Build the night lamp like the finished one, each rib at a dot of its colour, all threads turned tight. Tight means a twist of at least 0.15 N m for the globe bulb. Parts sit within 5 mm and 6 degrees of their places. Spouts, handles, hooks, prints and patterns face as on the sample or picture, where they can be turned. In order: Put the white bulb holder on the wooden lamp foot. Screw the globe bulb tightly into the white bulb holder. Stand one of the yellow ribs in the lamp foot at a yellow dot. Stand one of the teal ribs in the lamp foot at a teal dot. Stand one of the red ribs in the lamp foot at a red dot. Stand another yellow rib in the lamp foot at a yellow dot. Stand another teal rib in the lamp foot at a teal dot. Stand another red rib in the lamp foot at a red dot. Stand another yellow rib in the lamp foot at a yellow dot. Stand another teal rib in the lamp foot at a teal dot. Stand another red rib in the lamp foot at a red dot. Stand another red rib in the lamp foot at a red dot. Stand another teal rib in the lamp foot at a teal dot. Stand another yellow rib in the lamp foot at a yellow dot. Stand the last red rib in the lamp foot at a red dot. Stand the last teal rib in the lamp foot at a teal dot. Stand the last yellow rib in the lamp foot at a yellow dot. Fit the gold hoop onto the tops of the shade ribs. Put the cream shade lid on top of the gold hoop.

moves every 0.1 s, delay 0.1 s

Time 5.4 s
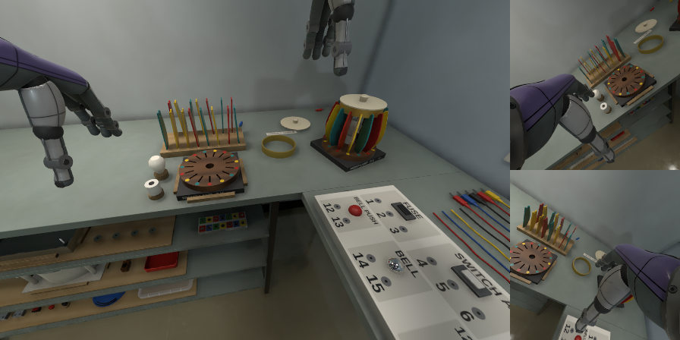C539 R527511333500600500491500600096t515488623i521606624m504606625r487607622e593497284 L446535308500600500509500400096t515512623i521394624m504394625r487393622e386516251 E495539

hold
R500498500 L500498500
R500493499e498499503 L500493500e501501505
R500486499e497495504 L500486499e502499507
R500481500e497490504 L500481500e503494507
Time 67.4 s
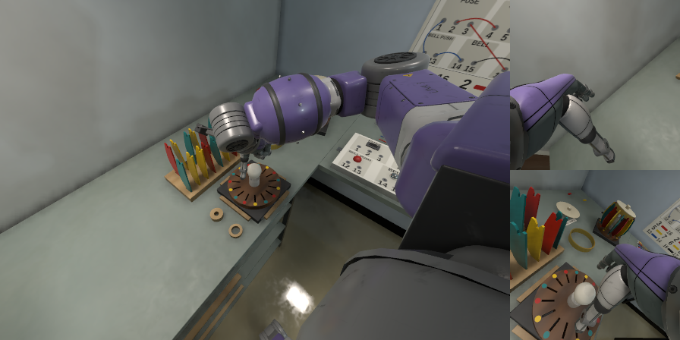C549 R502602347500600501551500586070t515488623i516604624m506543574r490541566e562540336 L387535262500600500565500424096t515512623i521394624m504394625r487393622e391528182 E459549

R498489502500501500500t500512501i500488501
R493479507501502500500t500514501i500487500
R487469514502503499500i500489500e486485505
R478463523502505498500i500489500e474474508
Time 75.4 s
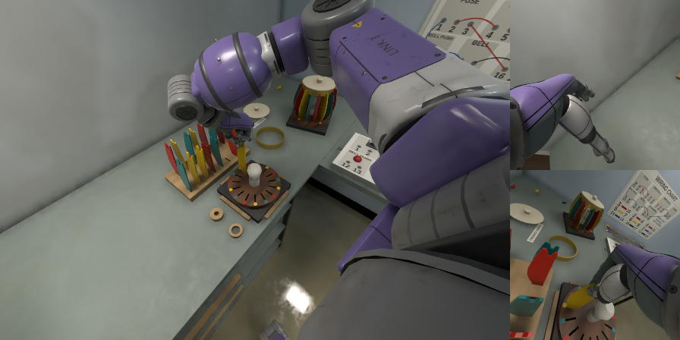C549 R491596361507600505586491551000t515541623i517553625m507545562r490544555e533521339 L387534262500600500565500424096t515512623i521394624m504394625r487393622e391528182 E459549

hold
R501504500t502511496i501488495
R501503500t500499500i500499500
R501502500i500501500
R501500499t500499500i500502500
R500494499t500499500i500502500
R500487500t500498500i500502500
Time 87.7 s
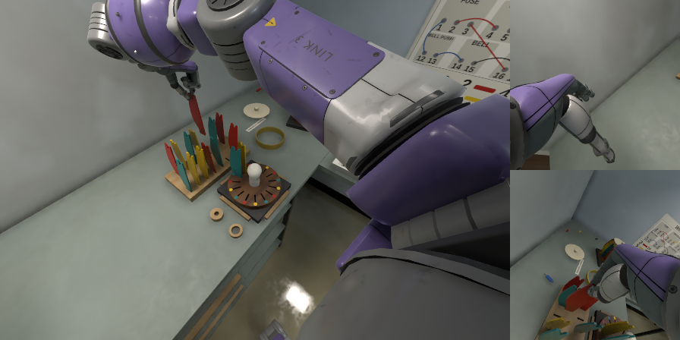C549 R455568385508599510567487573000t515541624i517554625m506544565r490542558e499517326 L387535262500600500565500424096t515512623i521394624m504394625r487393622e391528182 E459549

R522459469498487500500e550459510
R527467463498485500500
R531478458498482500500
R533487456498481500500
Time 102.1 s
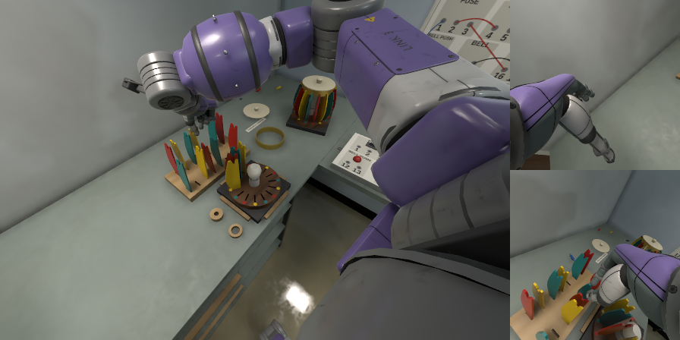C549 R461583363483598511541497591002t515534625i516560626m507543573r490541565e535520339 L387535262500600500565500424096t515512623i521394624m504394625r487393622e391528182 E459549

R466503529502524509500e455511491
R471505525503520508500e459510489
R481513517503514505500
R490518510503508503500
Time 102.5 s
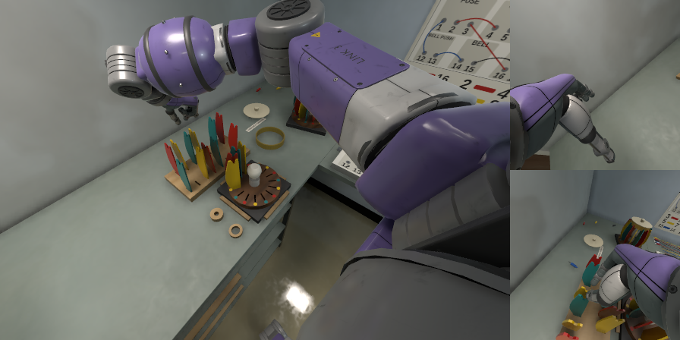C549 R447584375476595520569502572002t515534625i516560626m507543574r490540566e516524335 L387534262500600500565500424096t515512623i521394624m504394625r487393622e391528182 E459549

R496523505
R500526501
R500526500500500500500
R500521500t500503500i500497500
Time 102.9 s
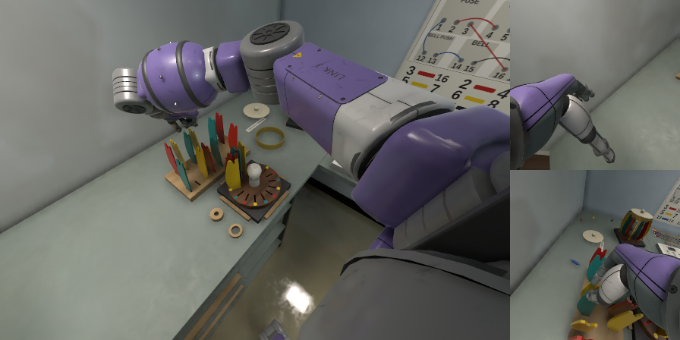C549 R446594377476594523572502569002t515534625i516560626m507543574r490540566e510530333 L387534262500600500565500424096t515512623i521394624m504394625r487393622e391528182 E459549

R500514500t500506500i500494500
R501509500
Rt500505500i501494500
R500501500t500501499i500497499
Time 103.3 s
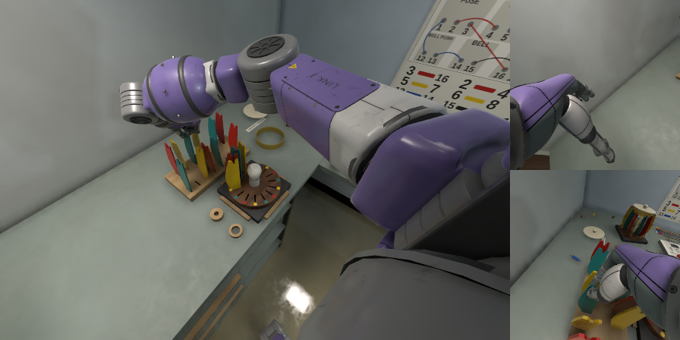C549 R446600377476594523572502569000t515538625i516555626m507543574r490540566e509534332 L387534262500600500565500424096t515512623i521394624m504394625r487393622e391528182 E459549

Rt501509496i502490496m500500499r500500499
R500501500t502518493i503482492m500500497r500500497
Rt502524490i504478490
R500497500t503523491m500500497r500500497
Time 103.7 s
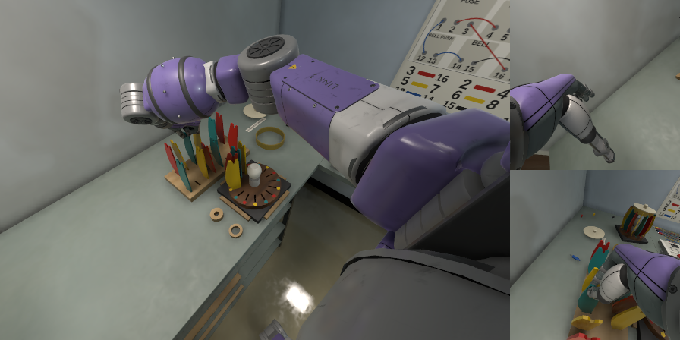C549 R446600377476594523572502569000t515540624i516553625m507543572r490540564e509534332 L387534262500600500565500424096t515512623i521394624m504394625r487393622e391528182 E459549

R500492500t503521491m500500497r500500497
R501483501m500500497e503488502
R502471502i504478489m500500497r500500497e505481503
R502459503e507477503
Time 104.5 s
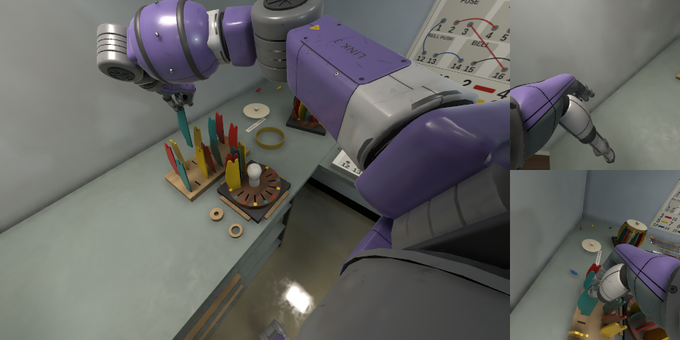C549 R448573378475594522570502571000t515540624i516553625m507544566r490541558e514521334 L387535262500600500565500424096t515512623i521394624m504394625r487393622e391528182 E459549

R522448481501481499500
R529456473501474499500m500501498r500501499
R534471468501469499500
R535481464501466499500
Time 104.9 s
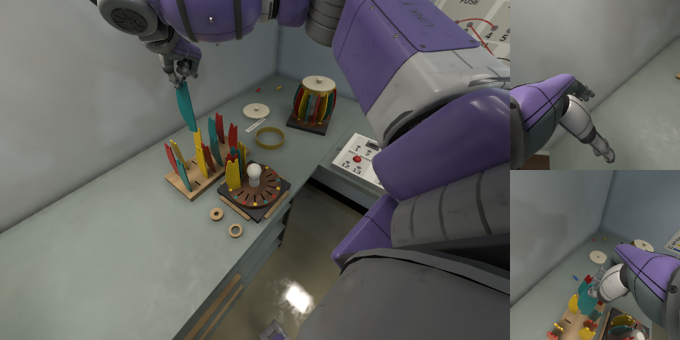C549 R457553369470594515545500589000t515540624i517553625m507544563r490542556e532510337 L387535263500600500565500424096t515512623i521394624m504394625r487393622e391528182 E459549

R535491462501464499500e570504494
R534498462501464500500e567509488
R534501461501464500500
R532502463501466500500
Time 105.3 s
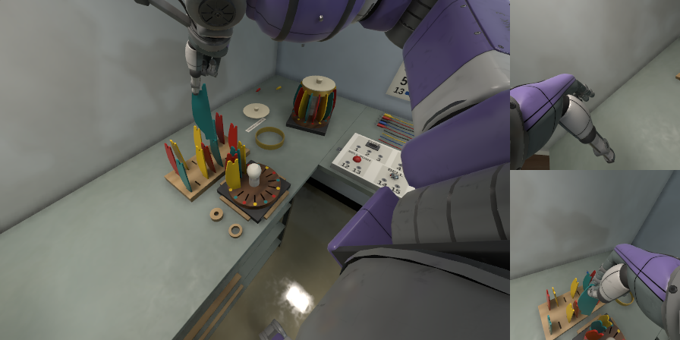C549 R472549352466594501493496600000t515540624i517553625m507545563r490542556e562512335 L387535263500600500565500424096t515512623i521394624m504394625r487393622e391528182 E459549

R531503464501467500500
R527506469500471501500
R520514477500478501500
R512523486500486500500
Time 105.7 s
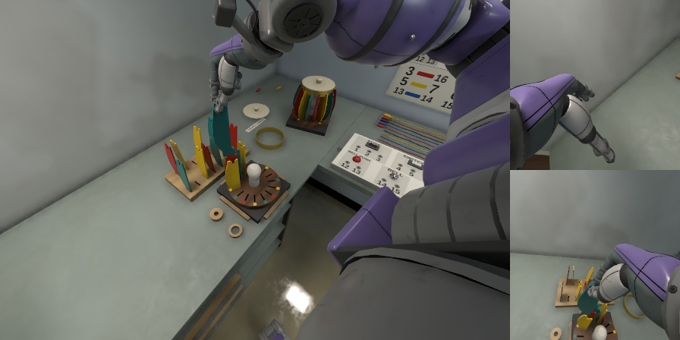C549 R485551337468594488451494587000t515540624i517553625m507545563r490542556e586521325 L387535263500600500565500424096t515512623i521394624m504394625r487393622e391528182 E459549

R506534493499493500500
R501540498499498500500
R500543500
R500541500t504521491r500501500
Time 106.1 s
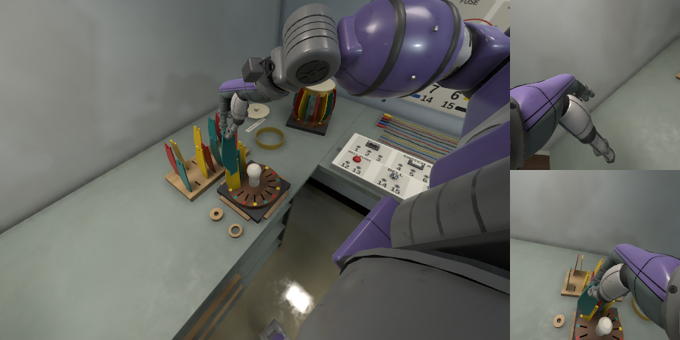C549 R487566334469594485443494582000t515540624i517553625m507545563r490542556e592526320 L387535263500600500565500424096t515512623i521394624m504394625r487393622e391528182 E459549

R501538500
R501530500
R500519500
R500510500
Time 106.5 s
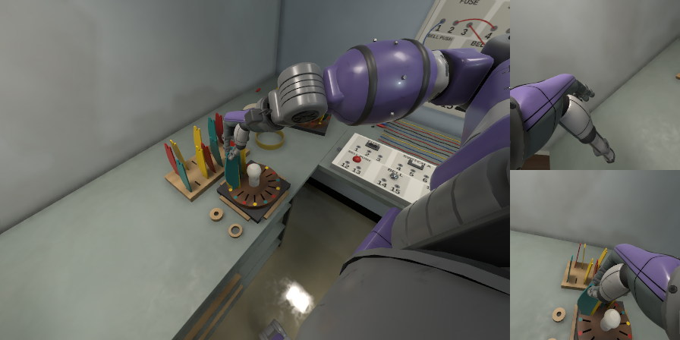C549 R487581334469594485443494582000t515540624i517553625m507545563r490543556e592529320 L387535263500600500565500424096t515512623i521394624m504394625r487393622e391528182 E459549

R500504500
hold
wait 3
R501502502
R503504503
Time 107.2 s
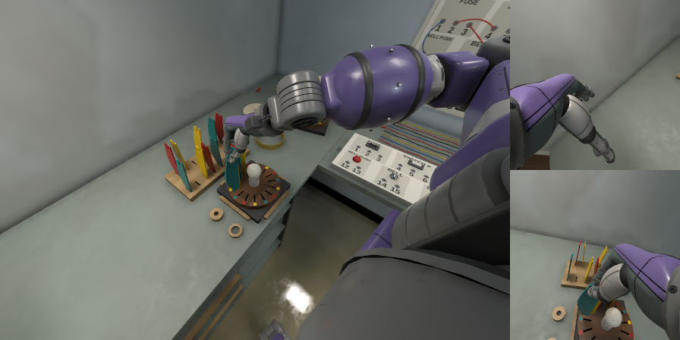C549 R487583334469594485443494582000t515540624i517553625m507545563r490543556e592529320 L387535263500600500565500424096t515512623i521394624m504394625r487393622e391528182 E459549

R506507505
R507509505
R505510504
R503510502
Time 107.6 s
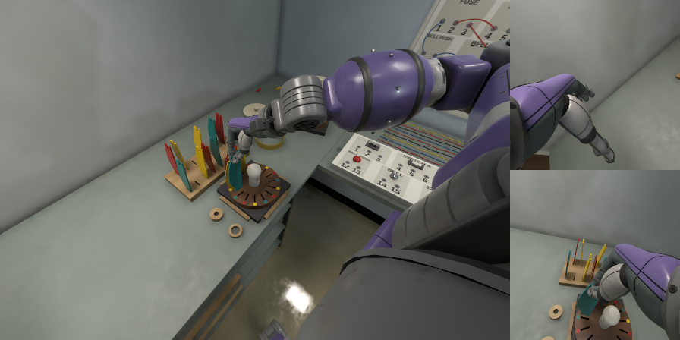C549 R489585336469594485443494582000t515540624i517553625m507545563r490543556e593530319 L387535263500600500565500424096t515512623i521394624m504394625r487393622e391528182 E459549

R501510501
R500510501
R500510500
R500509500
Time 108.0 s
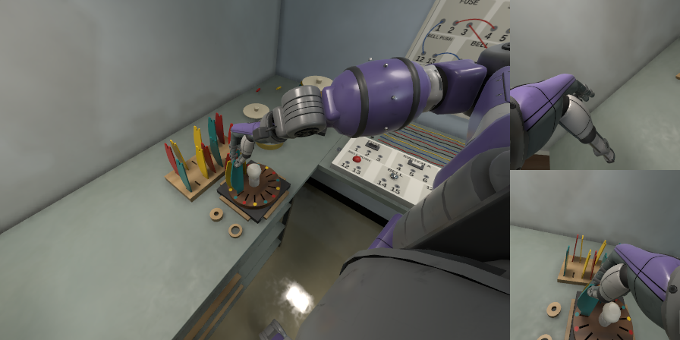C549 R490590336469594485443494582000t515540624i517553625m507545563r490543556e593530319 L387535263500600500565500424096t515512623i521394624m504394625r487393622e391528182 E459549

R500507500
R500505500
hold
hold
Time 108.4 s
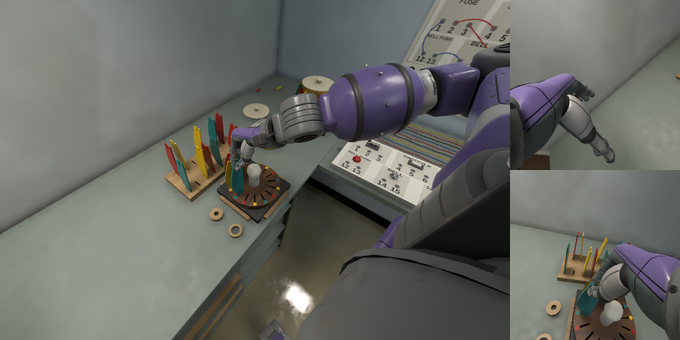C549 R490593336469594485443494582000t516540624i517553625m507545563r490543556e593531320 L387535263500600500565500424096t515512623i521394624m504394625r487393622e391528182 E459549

hold
R500503500t505523490i504478489
R500505500
R500507500
R501510500
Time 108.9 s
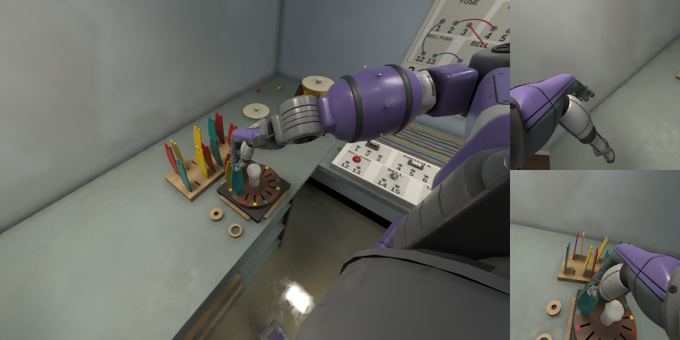C549 R490593336469594485443494582000t516540624i517553625m507545563r490543556e592531320 L387535263500600500565500424096t515512623i521394624m504394625r487393622e391528182 E459549

R501512500
R500512501
R500510501500500499500
R501507500
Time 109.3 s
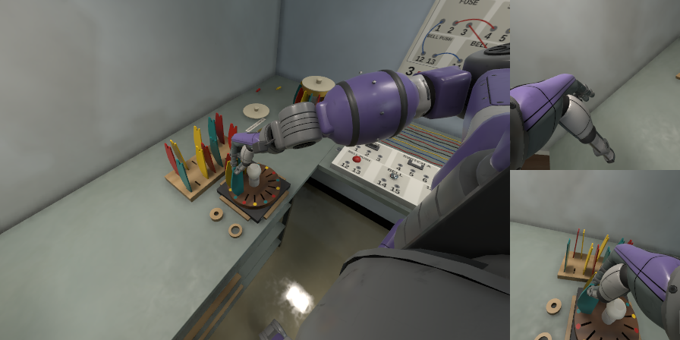C549 R490597336469594485443494582000t516540624i517553625m507545563r490543556e591532321 L387535263500600500565500424096t515512623i521394624m504394625r487393622e391528182 E459549

hold
R501506500
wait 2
R501505500t502518493i503483493
R502504500t501506498i501494498
R502503500t500499500i500501500
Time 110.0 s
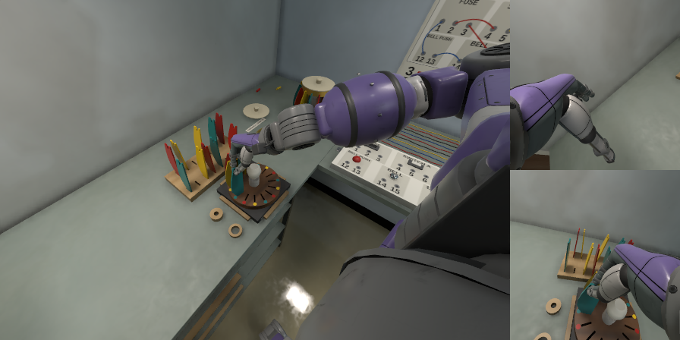C549 R490597336469594486443494582000t516540624i517553625m507545563r490543556e591532321 L387535263500600500565500424096t515512623i521394624m504394625r487393622e391528182 E459549

R501501501t500498500
R500495501t500498500i500501500
R500487501t500498500i500502500
R499476503500502500500t500497500i499503500
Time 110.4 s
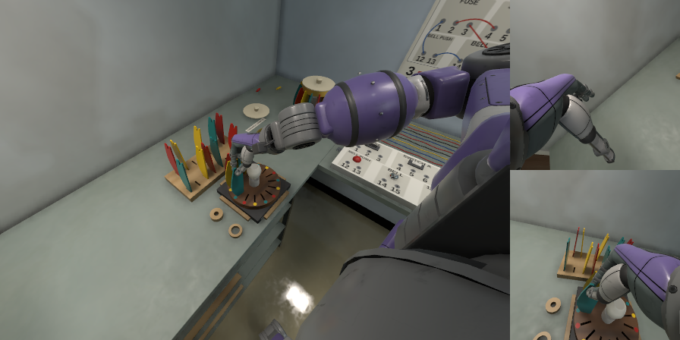C549 R490596336470594485443495582000t516538624i516555626m507545563r490543556e591531321 L387535263500600500565500424096t515512623i521394624m504394625r487393622e391528182 E459549

R498469507500505499500
R494473518500511498500i500503500m500500502r500499503
R490483529500517498500i500502500m500499507r500498506
R486492541500524497500t499499500m500500506r500497507
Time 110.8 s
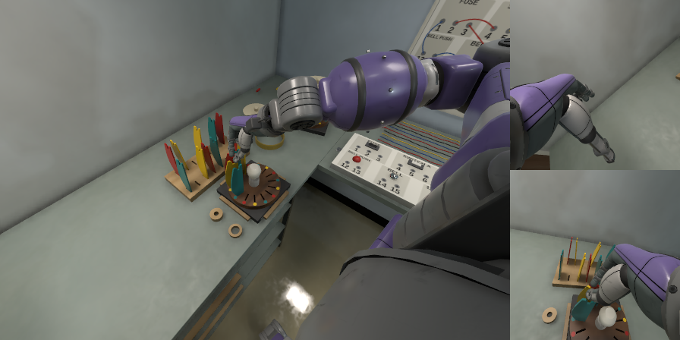C549 R489585341470595488450495587001t516535624i516558626m507545563r490543557e591530321 L387535263500600500565500424096t515512623i521394624m504394625r487393622e391528182 E459549

R484498549500529496500m500500503r500498506e458494527
R482500552500532496500m500498504r500499504
R482499554500533496500m500499504
R482501554500532496500m500499504
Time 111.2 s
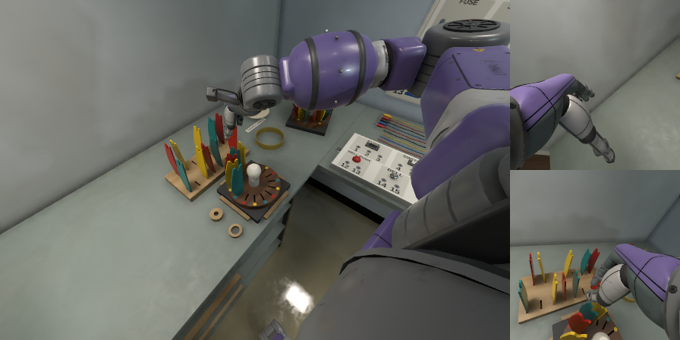C549 R482583361472596499489497599002t515534624i516559626m507544569r490540564e574528332 L387535263500600500565500424096t515512623i521394624m504394625r487393622e391528182 E459549

R482500553499532496500r500500501e440496516
R483500552498532496500m499501502e437496511
R483500551499531496500e436500505
R485501546499527497500e438503500
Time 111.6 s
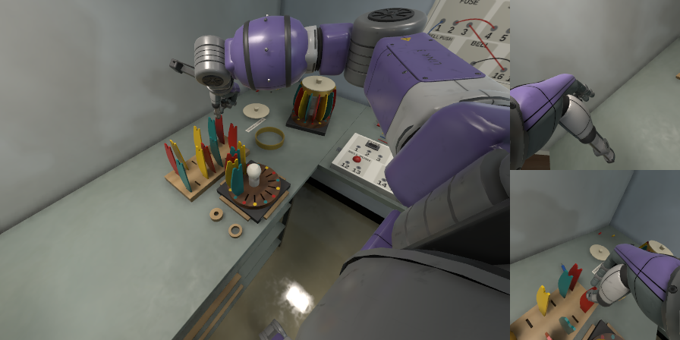C549 R475583385480598508536500593002t515534624i516559626m507543573r490540566e549527339 L387535263500600500565500424096t515512623i521394624m504394625r487393622e391528182 E459549

R487503539499523498500e441505495
R490507531499518498500
R493513523499514499500
R496520514500508500500
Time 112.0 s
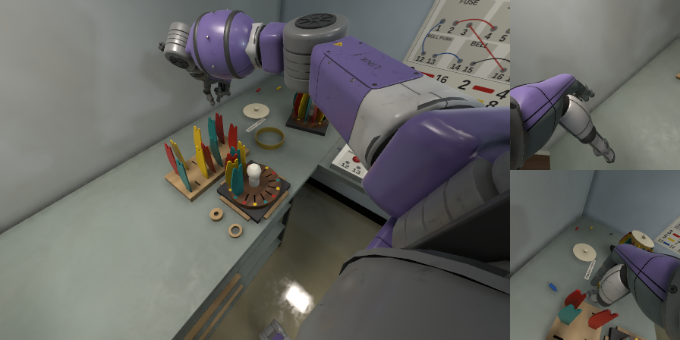C549 R469584402487599511566501575002t515534624i516559626m506544574r490540566e523529337 L387535263500600500565500424096t515512623i521394624m504394625r487393622e391528182 E459549

R499526506501503500500
R500528502
R500526501
R500520501t500504500i500495500
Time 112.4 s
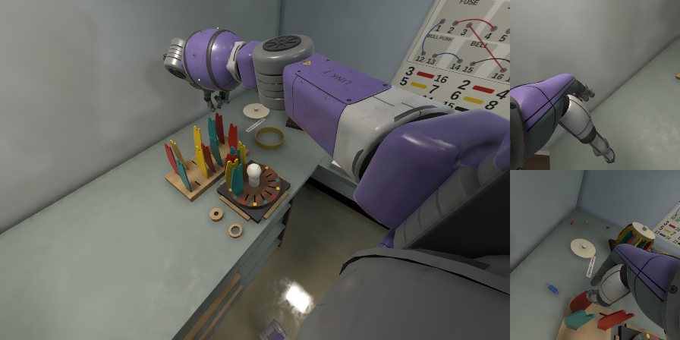C549 R468594405488599512572501570002t515534624i516559626m506544574r490540566e514535334 L387535263500600500565500424096t515512623i521394624m504394625r487393622e391528182 E459549

R500513500
R500507500t500504500i501494500
Rt500504500i501494499
Rt500502500i501496500
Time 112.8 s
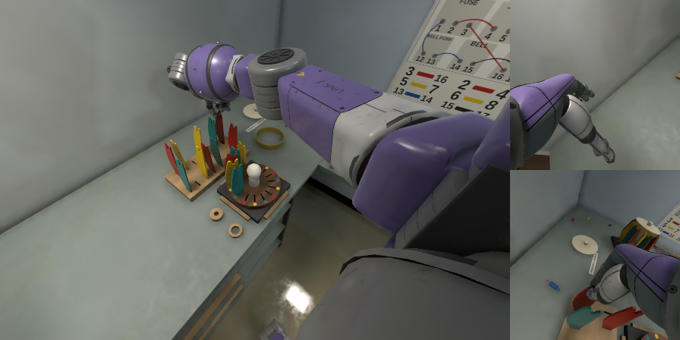C549 R468601406488599512572500570000t515537624i516555626m506544574r490540566e512539333 L387535263500600500565500424096t515512623i521394624m504394625r487393622e391528182 E459549

Rt500508497i501492497m500500499r500500499
Rt502516494i503484493m500500497r500500497
R501497500t503522490i504478489
R501491501m500500497r500500497
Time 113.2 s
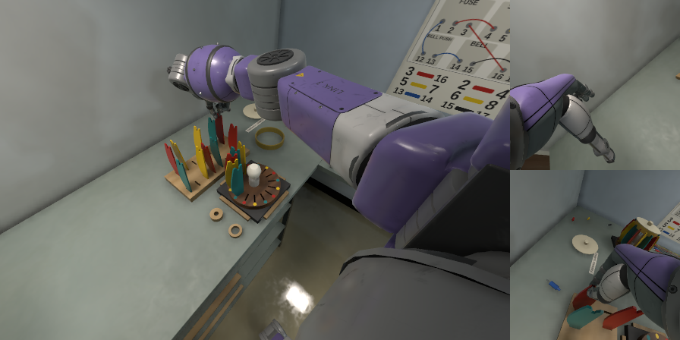C549 R468601406488599512572500570000t515539624i517553626m506544573r490540565e512539333 L387535263500600500565500424096t515512623i521394624m504394625r487393622e391528182 E459549

R501479501t502522491m501500497r500500497
R502467501t503521491m501500497
R503454502m500500497r500500497e508474505
R504447503e507470504
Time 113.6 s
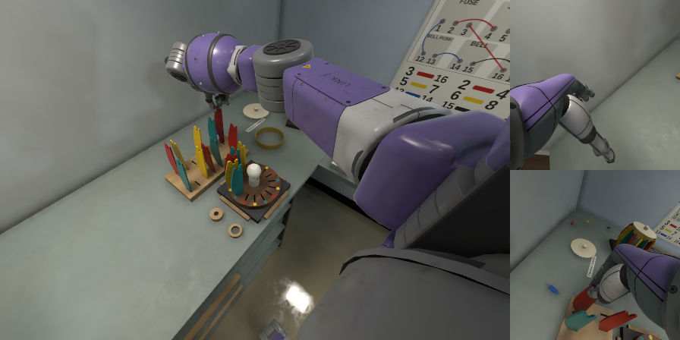C549 R469592406488598512572500570000t515539624i517552625m507544569r490540561e515534335 L387535263500600500565500424096t515512623i521394624m504394625r487393622e391528182 E459549

R505445498500497499500m500500497r500501497
R507443490500491499500
R510443480500485500500m500500497r500501498
R513450471500479499500
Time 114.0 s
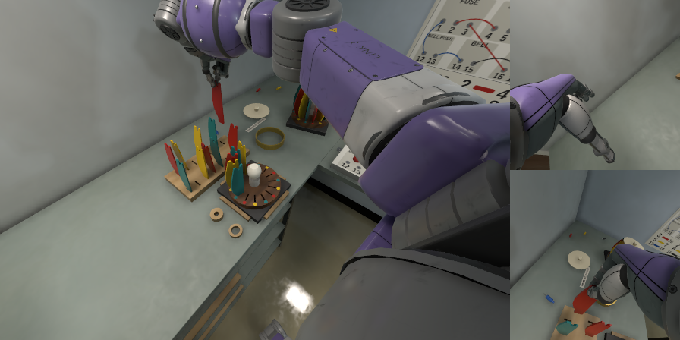C549 R471568404488598512567499574000t515539624i517552625m506544566r490541558e523521337 L387535263500600500565500424096t515512623i521394624m504394625r487393622e391528182 E459549

R514453464501474499500e558478500
R516458456501468499500m500501498r500501499e561482496
R517466449500465499500
R517477445500463500500
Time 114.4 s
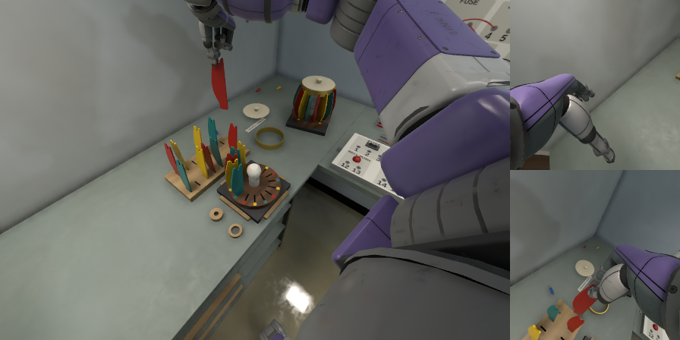C549 R477547389485598509535497594000t515539624i517552625m506544564r490541557e547512338 L387535263500600500565500424096t515512623i521394624m504394625r487393622e391528182 E459549

R516490446500463500500
R516496445501461500500
R515500445501462500500
R515501445500463500500
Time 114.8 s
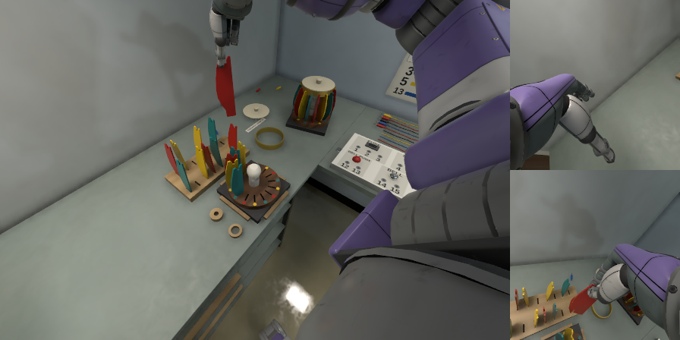C549 R484541365483598502480494598000t515539624i517552625m506545563r490542556e571515332 L387535263500600500565500424096t515512623i521394624m504394625r487393622e391528182 E459549

R514502446500463500500
R514508447500463501500
R513515452499467501500
R510525463499474501500t505522491r500501500
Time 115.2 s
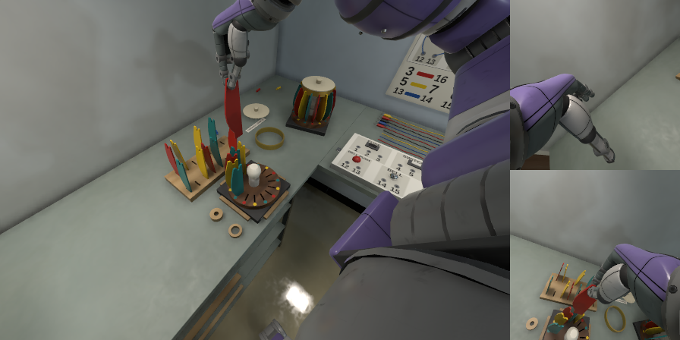C549 R491542342484599495432492573000t515539624i517552625m506545563r490542556e587521324 L387535263500600500565500424096t515512623i521394624m504394625r487393622e391528182 E459549

R506535475499482501500
R503543486499490501500
R501546495
R500547499
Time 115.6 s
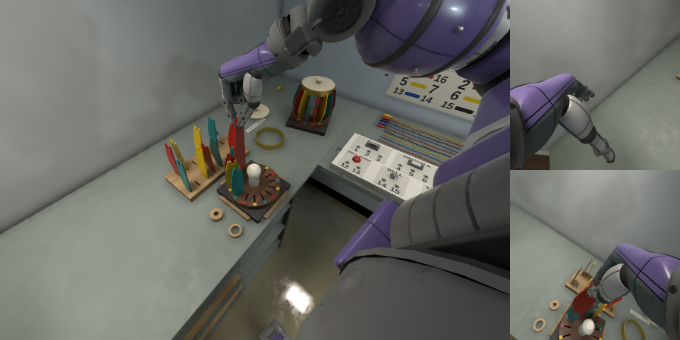C549 R494556329485598490415492551000t515539624i517552625m506545563r490543556e596526317 L387535263500600500565500424096t515512623i521394624m504394625r487393622e391528182 E459549

R500546500
R500542500
R500535500500500500500
R500523500
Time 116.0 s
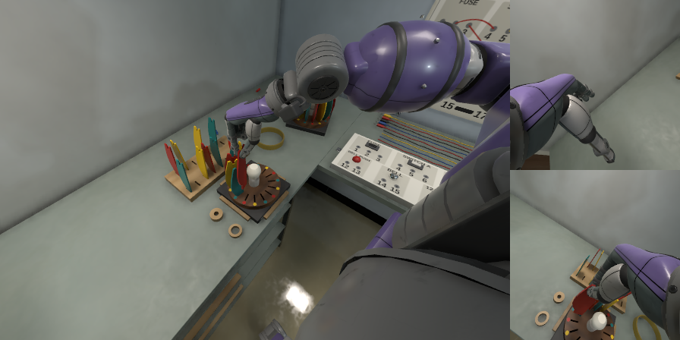C549 R494576329484598489414492551000t515539624i517552625m506545563r490543556e597528315 L387535263500600500565500424096t515512623i521394624m504394625r487393622e391528182 E459549

R501515500
hold
R500502500
hold
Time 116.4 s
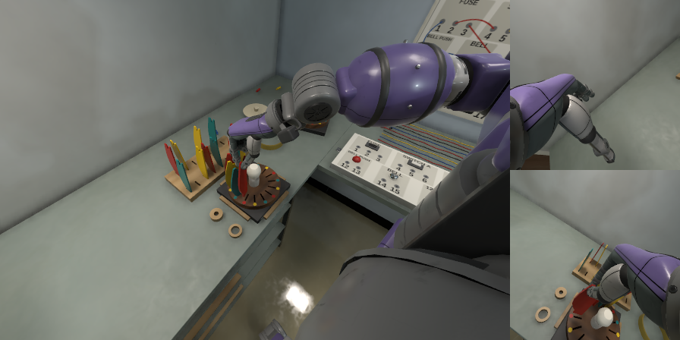C549 R494583329485598489414492551000t515539624i517552625m506545563r490543556e597529315 L387535263500600500565500424096t515512623i521394624m504394625r487393622e391528182 E459549

hold
hold
R501502502500499500500
R502505504
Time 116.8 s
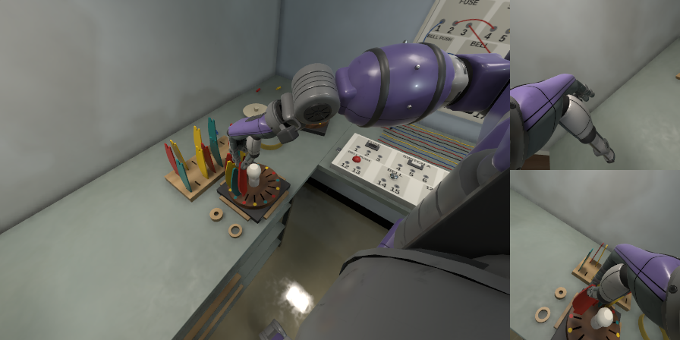C549 R494583329484598490414492551000t515539624i517552625m506545563r490543556e597529315 L387535263500600500565500424096t515512623i521394624m504394625r487393622e391528182 E459549

R503508506500498500500
R503511506
R502512504500499500500
R500511501
